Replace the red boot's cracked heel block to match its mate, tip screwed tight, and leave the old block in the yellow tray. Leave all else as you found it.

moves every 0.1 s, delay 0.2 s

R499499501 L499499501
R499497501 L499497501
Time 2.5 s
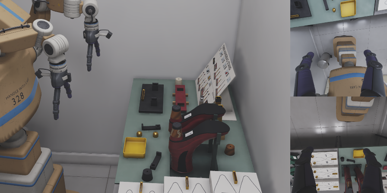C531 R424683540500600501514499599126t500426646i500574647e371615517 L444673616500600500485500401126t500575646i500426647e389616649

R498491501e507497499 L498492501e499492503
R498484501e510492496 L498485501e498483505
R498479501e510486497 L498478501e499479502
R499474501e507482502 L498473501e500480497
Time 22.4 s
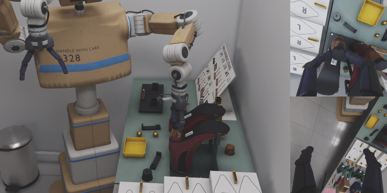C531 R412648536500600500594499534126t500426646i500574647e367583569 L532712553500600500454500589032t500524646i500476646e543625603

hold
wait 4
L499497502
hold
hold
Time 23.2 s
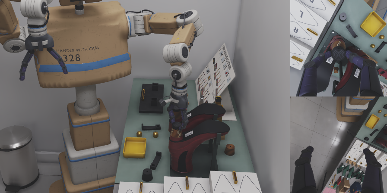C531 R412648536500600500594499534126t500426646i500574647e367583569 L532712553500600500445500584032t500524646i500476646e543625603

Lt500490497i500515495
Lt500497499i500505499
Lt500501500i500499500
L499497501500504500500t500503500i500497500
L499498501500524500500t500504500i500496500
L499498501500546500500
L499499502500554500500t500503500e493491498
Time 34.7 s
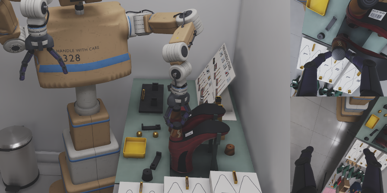C531 R412648536500600500594499534126t500426646i500574647e367583569 L532712553499600500582500558032t500524646i500476646e543624603

L499498502500450500500
L499498502500449500500e498500498
L500498502500450500500
L499498502500449500500e499502498
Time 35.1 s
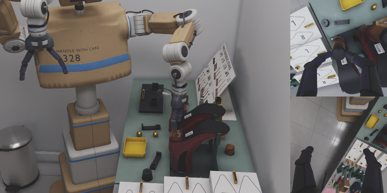C531 R412648536500600500594499534126t500426646i500574647e367583569 L532711553499600500519500598032t500524646i500476646e543624603

L499498502500452500500e498500498
L499496501500471500500
L499494501500489500500
hold
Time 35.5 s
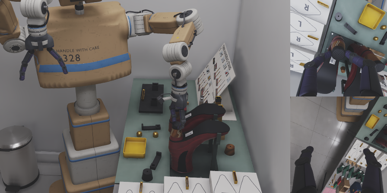C531 R412648536500600500594499534126t500426646i500574647e367583569 L532711553499600500457500590032t500524646i500476647e543624603

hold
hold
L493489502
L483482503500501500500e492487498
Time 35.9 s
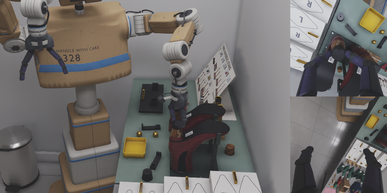C531 R412648536500600500594499534126t500426646i500574647e367583569 L532710553499600500455500589032t500524646i500476647e543624603

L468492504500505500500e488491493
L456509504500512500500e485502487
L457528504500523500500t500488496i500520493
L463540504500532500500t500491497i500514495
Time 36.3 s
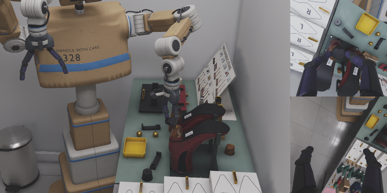C531 R412648536500600500594499534126t500426646i500574647e367583569 L520708554500600500464500593017t500518644i500484644e539621601

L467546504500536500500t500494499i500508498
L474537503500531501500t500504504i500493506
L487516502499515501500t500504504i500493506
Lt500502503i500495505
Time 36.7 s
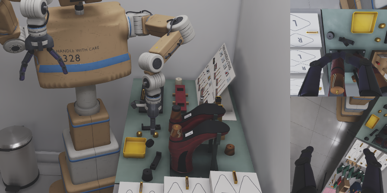C531 R412648536500600500594499534126t500426646i500574647e367583569 L506726555500600501511499599000t500511643i500495642e533630594

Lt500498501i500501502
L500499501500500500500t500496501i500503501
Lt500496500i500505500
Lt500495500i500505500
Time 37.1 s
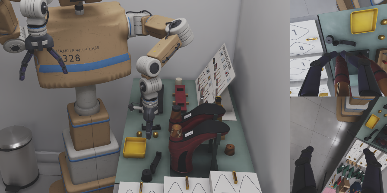C531 R412648536501600500594499534126t500426646i500574647e367583569 L505727555499600500514500599004t500512646i500491647e533631594

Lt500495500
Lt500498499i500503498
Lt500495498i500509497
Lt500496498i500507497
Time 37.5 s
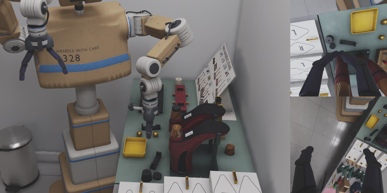C531 R412648536500600500594499534126t500426646i500574647e367583569 L505727555500600500515500599000t500508646i500494647e533631594

L500501500t500497499i500505498
L503511497499502497500t500506500i500495500
L505520494498504495500t500518500i500481500
L506524493498504494500t500524500i500474500
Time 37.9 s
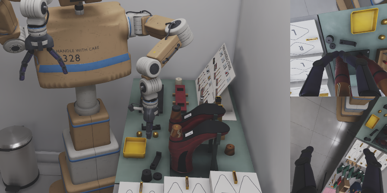C531 R412648536500600500594499534126t500426646i500574647e367583569 L505730554501600500516500599000t500509646i500494647e532633593

L506525492498504494500i500478500
L506525492498504494500
L507524492498504494500
L507525492498504494500
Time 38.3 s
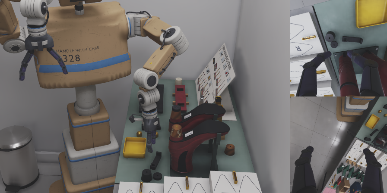C531 R412648536500600500594499534126t500426646i500574647e367583569 L508741550510599497522501598046t500532646i500470647e526640589

L506525492498504494500i500499500
L506524493498504494500
L506523493498504495500e488528497
L506520493498503495500e489529499
